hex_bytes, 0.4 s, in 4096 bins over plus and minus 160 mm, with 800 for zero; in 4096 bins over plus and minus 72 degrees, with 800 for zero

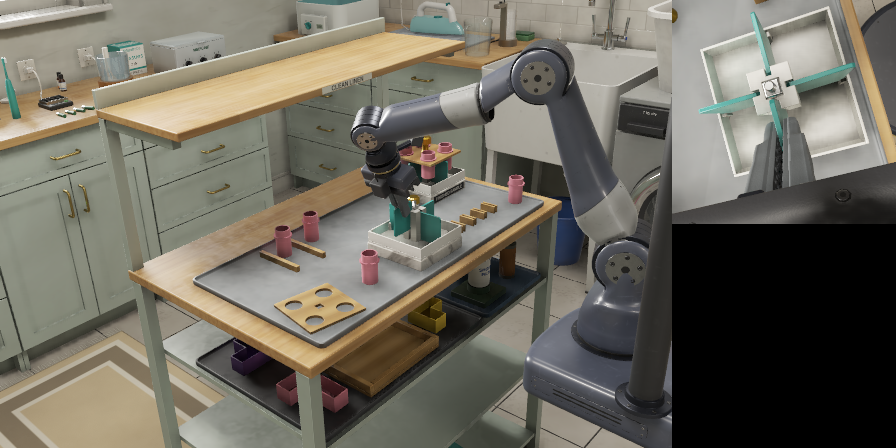R 107 640 1425, 28 91 29, 72 0 -69, 3. Base. Camera 761, -2 42 91, 100 5 0

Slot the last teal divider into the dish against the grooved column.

7D17FC870800800800FFF800800800
